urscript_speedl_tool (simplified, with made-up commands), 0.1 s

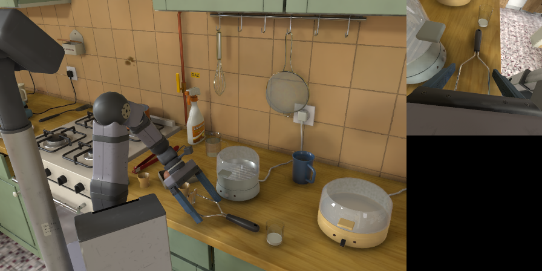R -15 711 912, 58 73 -36, -53 0 -85, 114. Camera 734, -2 43 90, 100 4 0

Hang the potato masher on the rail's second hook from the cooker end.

speedl(in_tool([0.000, 0.000, 0.000, 0.00, 0.00, 0.00]), a=5)
rq_move(108)
